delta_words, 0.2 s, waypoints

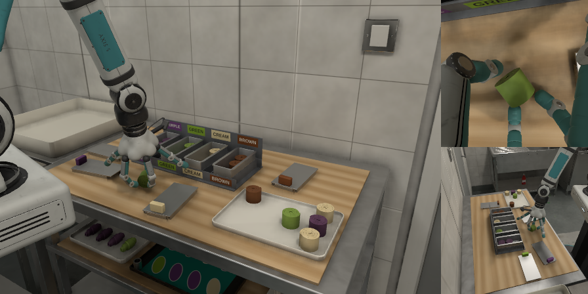R -217 454 888, 2 97 24, -6 24 -97, 53, tips 0 -35 147, 109 -35 133, 20 28 146, -20 28 146, -113 -37 129. Base. Camera 492, -1 39 92, 100 2 0

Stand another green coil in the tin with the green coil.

R down 4 close 5t500505500i504499496m499497500r502498500l500500500 B500500500
